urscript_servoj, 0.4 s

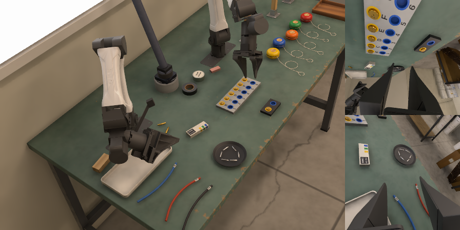R joints -48 -18 146 51 33 50, 276 -300 113, 63 55 -54, 76 -33 55, 69. L joints 28 -15 128 33 70 -44, 322 128 102, 31 -55 -78, 95 26 19, 35. Camera 903 -955 1081, -49 53 -69, 78 61 -9
servoj([-0.8438, -0.3110, 2.5481, 0.8835, 0.5752, 0.8762]) # right
rq_move(20) # right
servoj([0.4892, -0.2641, 2.2265, 0.5835, 1.2248, -0.7764]) # left
rq_move(137) # left

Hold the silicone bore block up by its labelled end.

servoj([-0.7515, -0.3005, 2.4909, 0.9134, 0.6347, 0.6817]) # right
rq_move(31) # right
servoj([0.5364, 0.0180, 1.9318, 0.7775, 1.0913, -0.9491]) # left
rq_move(151) # left
